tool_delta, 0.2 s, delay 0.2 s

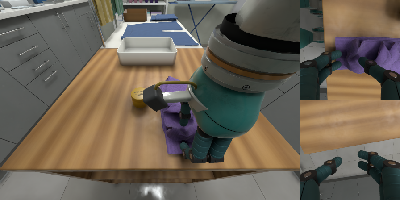R 296 90 227, 1 100 0, 12 -1 99, 30, tips 0 -24 145, 12 23 146, -12 23 146. L 76 196 87, 0 100 5, -4 -5 100, 33, tips 0 26 146, 12 -24 147, -12 -25 147. Base. Head 0 48. Camera 230, 0 74 67, 100 0 0

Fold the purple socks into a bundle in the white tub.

R500500500500500500501t500500500i500500500m500500500 L500500509500500500501t500500500i500500500m500499500
